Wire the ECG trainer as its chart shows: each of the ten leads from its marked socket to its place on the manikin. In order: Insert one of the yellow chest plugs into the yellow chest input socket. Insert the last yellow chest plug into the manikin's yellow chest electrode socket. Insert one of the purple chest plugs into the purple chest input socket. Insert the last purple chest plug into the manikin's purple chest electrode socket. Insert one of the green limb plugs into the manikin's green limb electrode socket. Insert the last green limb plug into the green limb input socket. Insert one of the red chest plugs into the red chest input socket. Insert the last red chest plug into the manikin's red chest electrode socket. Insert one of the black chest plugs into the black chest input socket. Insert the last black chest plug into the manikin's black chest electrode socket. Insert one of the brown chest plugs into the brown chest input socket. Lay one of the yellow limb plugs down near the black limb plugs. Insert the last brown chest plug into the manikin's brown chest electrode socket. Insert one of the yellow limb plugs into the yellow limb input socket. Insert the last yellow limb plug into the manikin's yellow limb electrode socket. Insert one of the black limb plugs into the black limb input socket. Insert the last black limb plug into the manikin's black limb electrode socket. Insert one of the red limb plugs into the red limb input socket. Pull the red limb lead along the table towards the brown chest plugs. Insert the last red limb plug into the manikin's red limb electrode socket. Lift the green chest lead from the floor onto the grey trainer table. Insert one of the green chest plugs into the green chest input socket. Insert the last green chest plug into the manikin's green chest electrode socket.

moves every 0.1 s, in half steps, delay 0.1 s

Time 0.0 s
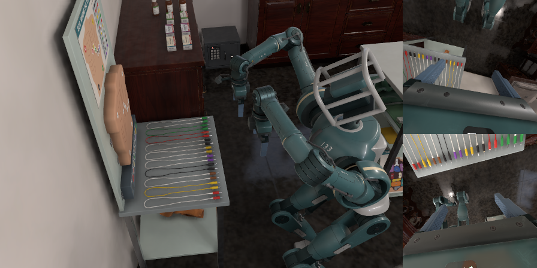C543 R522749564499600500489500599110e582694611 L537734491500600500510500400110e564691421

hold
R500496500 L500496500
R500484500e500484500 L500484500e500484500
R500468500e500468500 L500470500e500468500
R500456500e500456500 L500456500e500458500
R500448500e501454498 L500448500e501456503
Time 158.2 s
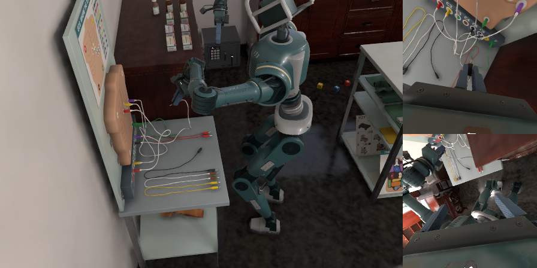C543 R503711644490580441502559580110e567667723 L446754583444583494473489596011e486697512

L382488490471536526500e494496513
L374496489483518516500
L378498489494506508500
L390502488
L418500490501500503500
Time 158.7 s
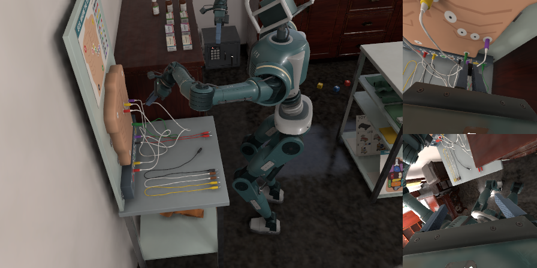C543 R503711644490580441502559580110e567667723 L415752581433574493491501600011e483698517

L449502495
L474500498
L489500499
hold
hold
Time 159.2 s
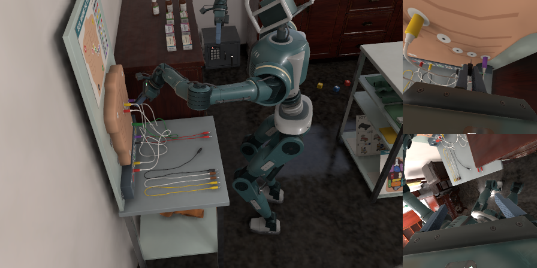C543 R503711644490580441502559580110e567667723 L408752580432573493491501600011e482699519

hold
hold
L498502499
L495502497503500499500
L490502497
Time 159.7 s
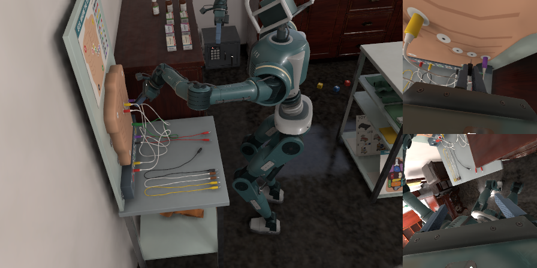C543 R503711644490580441502559580110e567667723 L407753580433574494491500600011e482699519

L490500497
L489500499
L489500499
L489500499
L489500499
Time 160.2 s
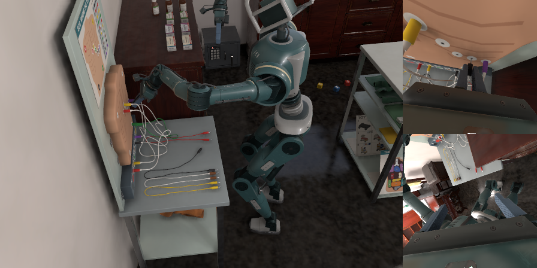C543 R503711644490580441502559580110e567667723 L405753579433574494491500600011e482700520

L487500498
L487502498
L486502497
L486502497
L484502496
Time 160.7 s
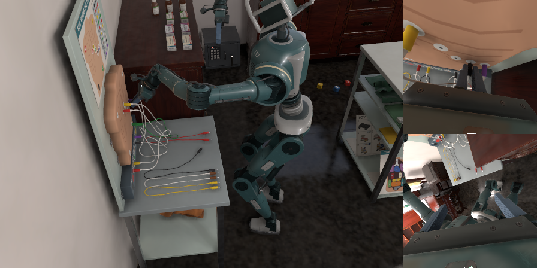C543 R504711644490580441502559580110e567667723 L403753579433574494491500600011e481700521

L481502497
L479502496
L476502495
L481502497
L479502496
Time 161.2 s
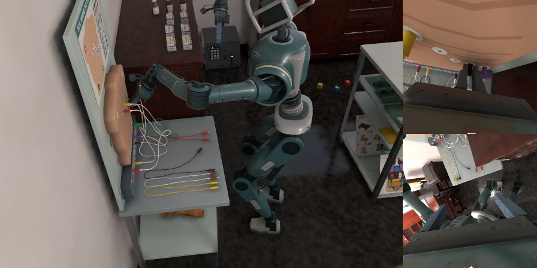C543 R504711644490580441502559580110e567667723 L402753579434575494491500600011e481700522

L482502496e501492503
L496504500500500500500e500500500
L496502500501500503500
hold
hold
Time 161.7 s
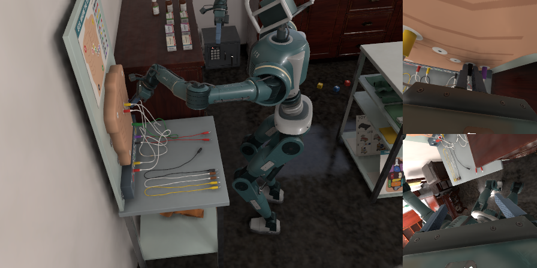C543 R503711643490580441502559580110e567667723 L402753579434575494491499600011e481700522

hold
hold
L498502499500500500500
hold
hold
hold
L500500500
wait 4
L500500500500500500510
L500500500500500500508
hold
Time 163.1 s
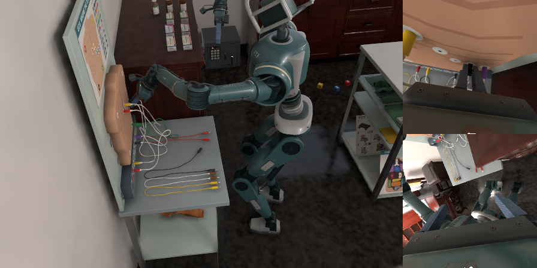C543 R503711644490580441502559580110e567667723 L402753579434575494491499600019e481700521

hold
L504494500499500502500
L513478500
L532470503501500503500
L560478505
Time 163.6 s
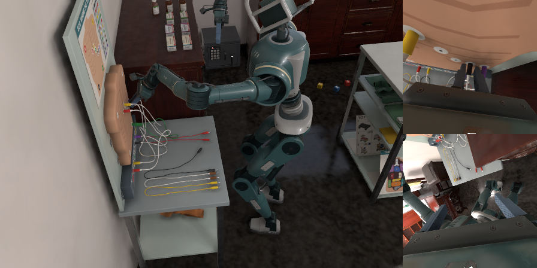C543 R503711644490580441502559580110e567667723 L403750579433574494491500600019e482699519

L588492508500500500500
L612498509499500497500
L625506504504494493500e520492468
L630520495513486487500e522498464
L622532484522474478500e522506464
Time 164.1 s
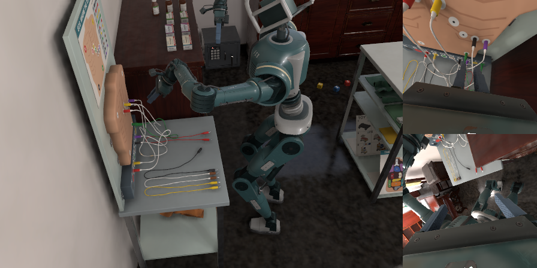C543 R503711644490580441502560580110e567667723 L430749580434575494488497599019e487697511

L610544472532458471500e525516459
L595550462538446468500
L580552455539438466500
L571552451536432464500
L563552449531430464500
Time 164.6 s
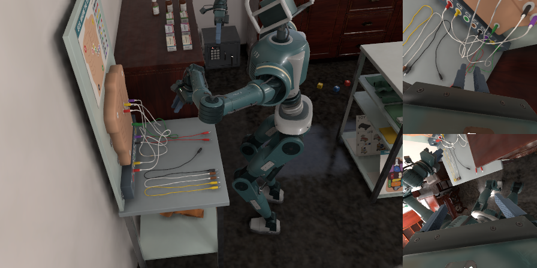C543 R503711644490580441502559580110e567667723 L456760571458591496444478580019e496704499

L557550448527428464500
L553552444523424462500
L549552442519422462500e546520462
L546550443513420464500e544514466
L542548443506420465500
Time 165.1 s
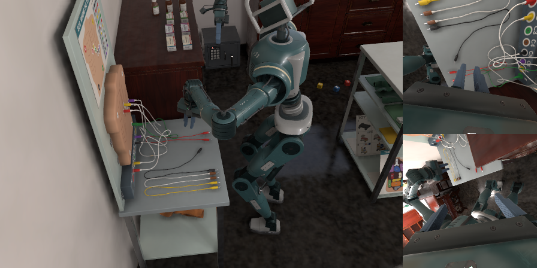C543 R503711644490580441502559580110e567667723 L470774557491600499402492521019e507710488

L541550440501420462500
L537548440496420462500
L537548440490420462500
L534548441484420461521
L531548442479422461500
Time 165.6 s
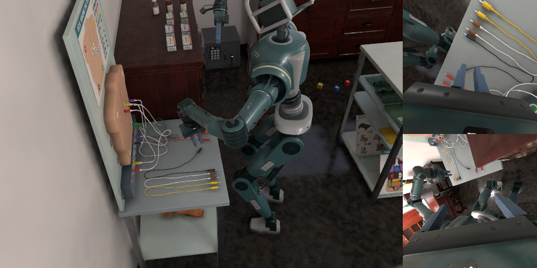C543 R503711644490580441502559580110e567667723 L481787540528596502422525443019e514715484

L527548442475424461500
L524550447469426463500
L521552453465430463500e472508515
L517556457461434461500e462508523
L512558463461442465500
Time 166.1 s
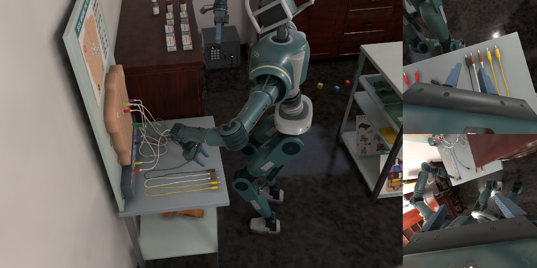C543 R503711644490580441502559580110e567667723 L487801526558581505484517403040e509718487

L506558474467456472500
L503550486478472482500
L501538494
L501524498496496498500
hold
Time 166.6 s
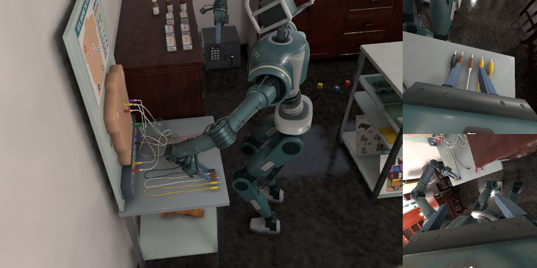C543 R503711644490580441502559580110e567667723 L488812522569573506509500400040e501723493

L500502500
hold
hold
L513500500500500500479
L525502499
L526502497501500498500
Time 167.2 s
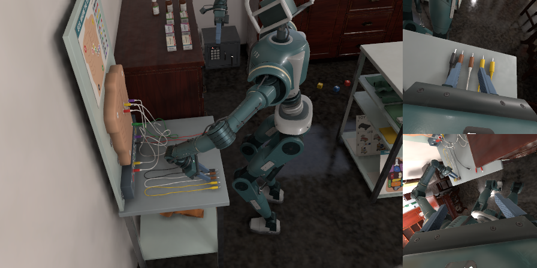C543 R503711644490580441502559580110e567667723 L490813523568573506509500400034e503723492

L517502497
L512510499
L511518501
L506518501
L502516501
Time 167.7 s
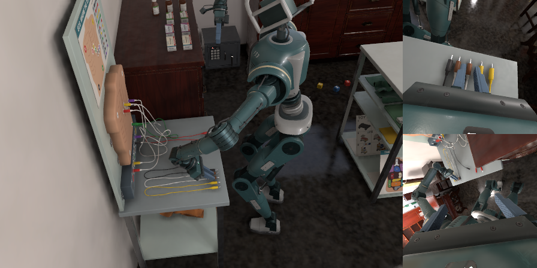C543 R503711644490580441502559580110e567667723 L494816522569572507509500400019e504724491

hold
hold
L500504500500500500481
hold
hold
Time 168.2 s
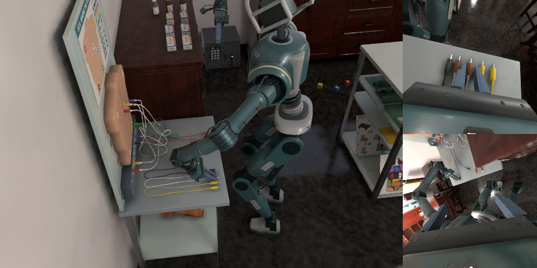C543 R503711644490580441502559580110e567667723 L494816522569572507509500400012e503724492

hold
L500500500
L496484500
L491460500503502504500
L474428503509512509500
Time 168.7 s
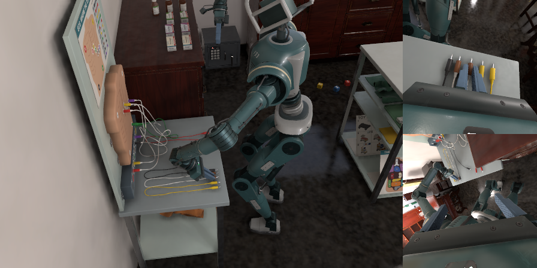C543 R503711644490580441502559580110e567667723 L493813522569573507509501400011e505723490

L458408508518522518500
L446410514527538527500e522468482
L445426515533552532500e518472487
L443442521537564538500
L445456524536570540500
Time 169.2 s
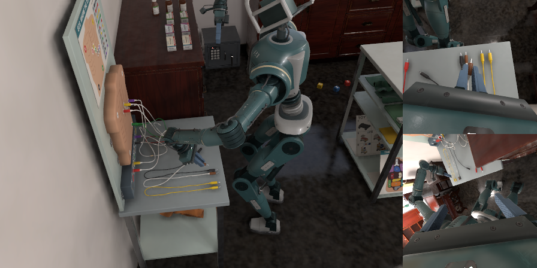C543 R503711644490580441502559580110e567667723 L480792526550586504468523408011e511716486

L450468529531576542500
L454476531526578542500
L455484531520580541500
L457488532514580540500
L460494536507582539500
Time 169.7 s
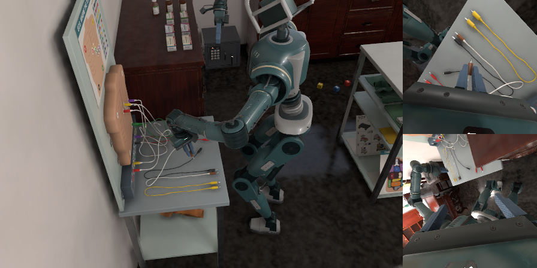C543 R503711644490580441502559580110e567667723 L468786534517599501410516460011e513714484

L462498537503584539500e496496503
L461500539497586538500e495496506
L463502539492586538500e490498506
L463508542484584537500e484500510
L461510543479584539500e477500515
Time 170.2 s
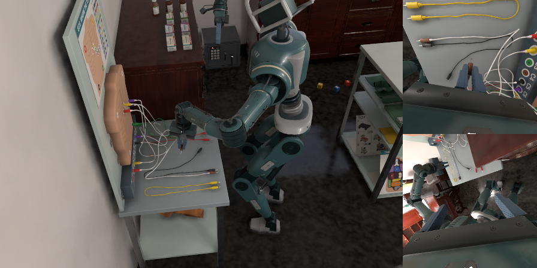C543 R503711644490580441502559580110e567667724 L458787544481598498408483536011e510714486

L459516542471582539500e468502520
L458520544465580539500
L454524542463574535500
L449528539459568533500
L433534536457562532500
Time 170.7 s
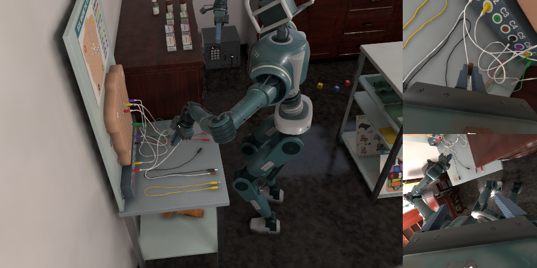C543 R503711644490580441502559580110e567667723 L446793555447585495462482591011e500716494

L415540532458554531500
L396540520469536522500e444514564
L386536508484516514500
L394520498
L410512493
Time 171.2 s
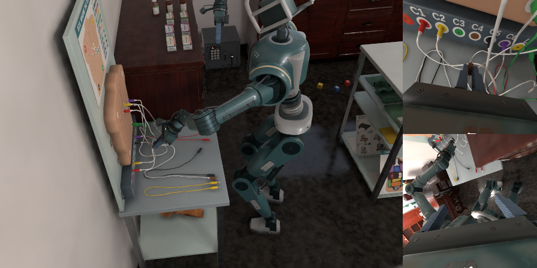C543 R503711644490580441502559580110e567667723 L420802560432573494491500600011e487720508

L435502492
L461500494
L482498496
hold
L498500499500500500500
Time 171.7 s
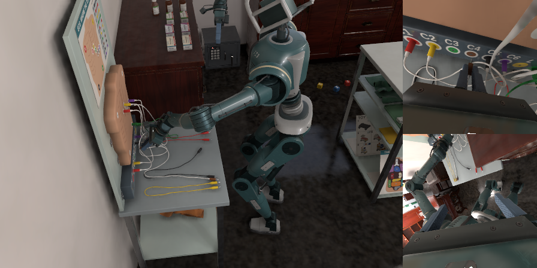C543 R503711644490580441502559580110e567667723 L410803560432573494491500600011e484720512

hold
hold
hold
hold
L496502498
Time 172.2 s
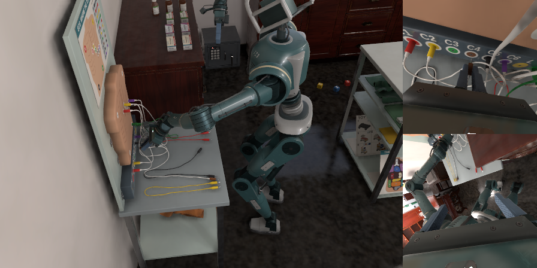C543 R503711644490580441502559580110e567667723 L410803560432573494491500600011e484720512

L493502496
L491504496
L488502496
L490502497
L489500499
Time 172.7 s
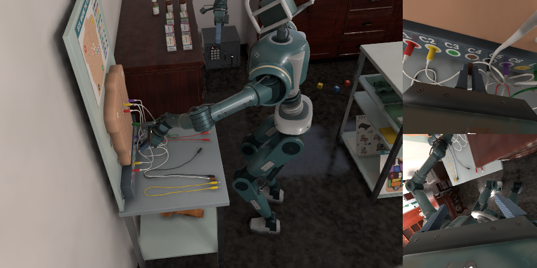C543 R503711644490580441502559580110e567667723 L408803559432573494491500600011e484721513

L489500499
L489500499
L489500499
L487500500
L483500498
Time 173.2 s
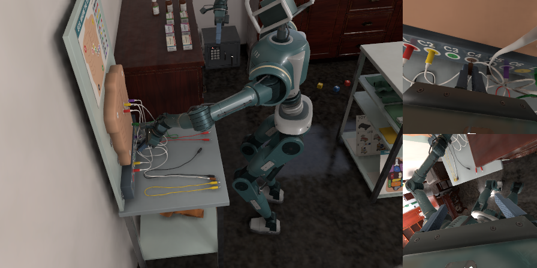C543 R503711644490580441502559580110e567667723 L406803558433574494490500600011e483721514

L485500499
L483500498
L479500498
L477500497
L477500497
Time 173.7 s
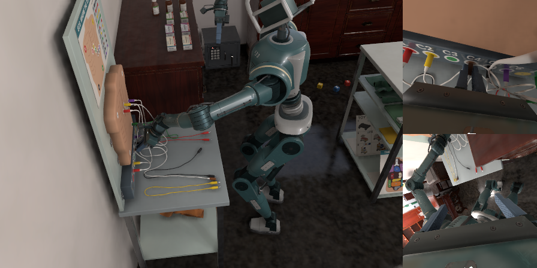C543 R504711644490580441502559580110e567667723 L404804558433574494491500600011e483721515

hold
hold
L484498496
L489498499
L494498499
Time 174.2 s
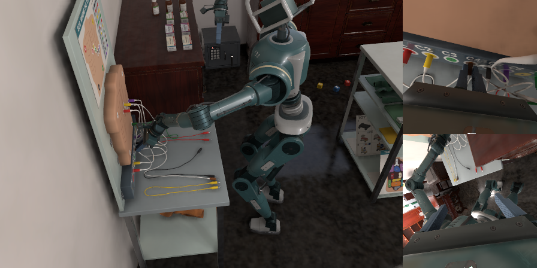C543 R503711644490580441502559580110e567667723 L404804558433574494491500600011e483721515

L498498499
L500498500
L502498501
hold
hold
L502498501502500501510
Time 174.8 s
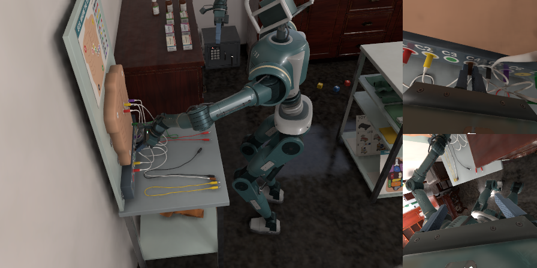C543 R503711644490580441502559580110e567667723 L404804558432573494491500600011e483721515

L502498501502500501508
hold
hold
L503496499
L513482500
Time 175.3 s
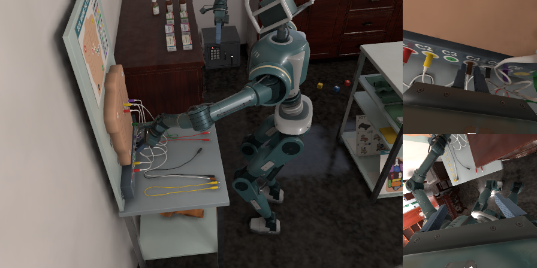C543 R503711644490580441502559580110e567667723 L405803559432573494491499600019e483721514

L532472503498500499500
L560476505499500497500e517480470
L586484507500500496500e522482464
L614486510502500492500e528482458
L630484509502500487500
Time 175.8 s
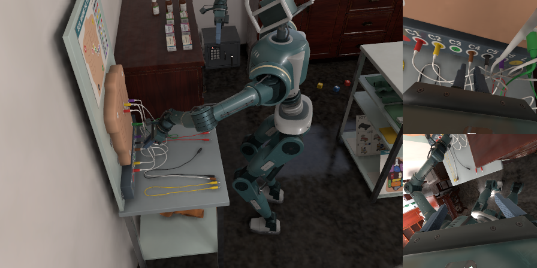C543 R503711644490580441502559580110e567667723 L419798560434575494491500600019e488716506

L639484504501498480500
L637486499503498472500
L637488490503498466500
L630490477506490461500
L621492464513474455500e558488451
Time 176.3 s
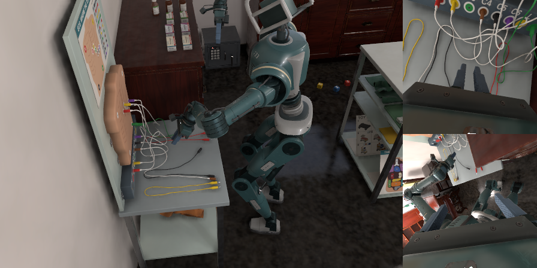C543 R503711644490580441502559580110e567667723 L458793558455589495487499599019e500714493

L608496453521452453500
L588500445523434453500
L572504440520420456500
L554502440513414460500
L545506440508410462500
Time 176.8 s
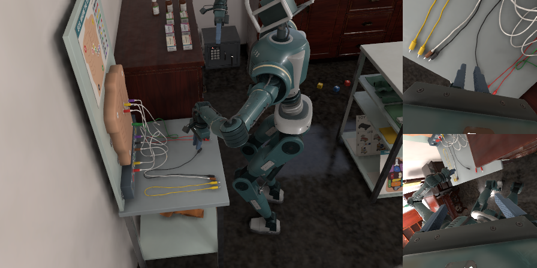C543 R503711644490580441502559580110e567666724 L479792545491600497439497579019e517714482

L536508442500410464500
L529508441495408466500
L524508443487408467500
L521510444483410467500
L519512444477410466500
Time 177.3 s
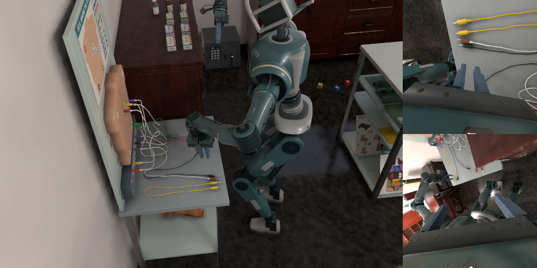C543 R503711644490580441502559580110e567666724 L488794529527596500404527499019e524715479

L516514445470410467521
L512514450464414469500
L508516453461414470500
L507520454457416470500
L505526458453420470500
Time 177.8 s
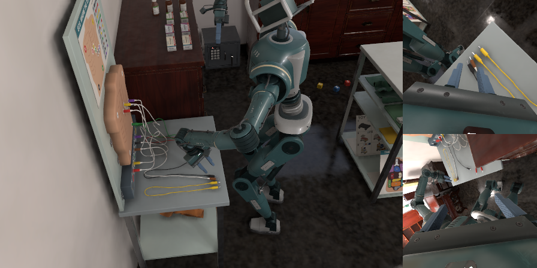C543 R503711644490580441502559580110e567666724 L490798517551586502440537429040e519716481

L503532463447424472500
L501536471450434475500
L502542479457448479500
L500542487468462484500
L498536495481480493500
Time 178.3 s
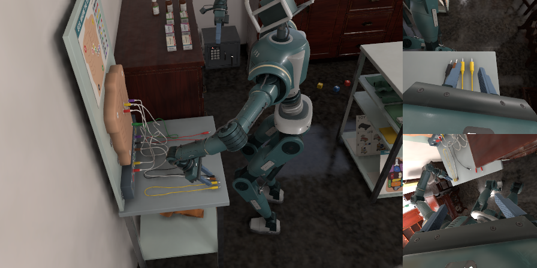C543 R503711644490580441502559580110e567666724 L491807509568573503498506400040e508721488

L499526497
L500514500
hold
hold
hold
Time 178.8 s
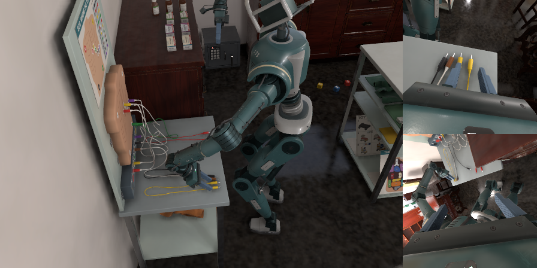C543 R503711644490580441502559580110e567666724 L491812508569572503504500400040e506722489

L512500499500496500479
L521504499500492500500
L519506498500492500500
L512506499500494500500
L511512501
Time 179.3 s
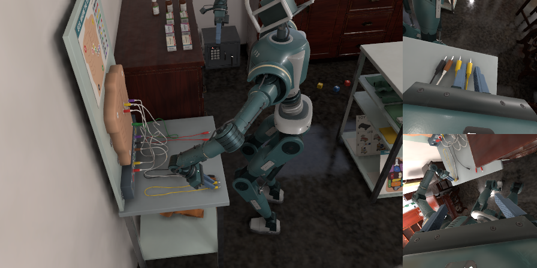C543 R503711644490580441502559580110e567666724 L494813508569572506509500400019e509722487

L511518501
L507520499
L503516499
L500510500
hold
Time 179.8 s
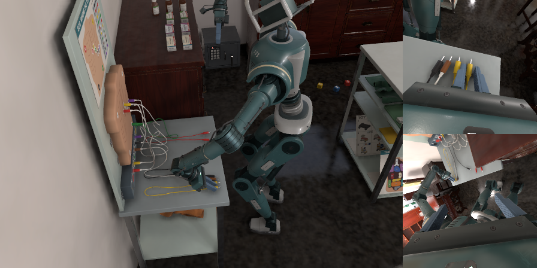C543 R503711644490580441502559580110e567666724 L496817508569572506509500400019e508724488

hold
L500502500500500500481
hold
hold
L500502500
